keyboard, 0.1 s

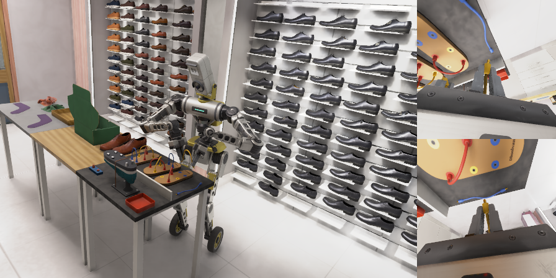R -85 781 1684, 35 90 -26, 67 -5 74, 11. L -16 777 1611, -38 87 -31, 16 -27 -95, 12. Base. Camera 944, 3 36 93, 100 -10 0

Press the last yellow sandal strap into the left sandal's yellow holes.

R> a15 f1 w1 k1 q3 l1 x11 L> a10 f4 w9 i1 q2 j2 x12
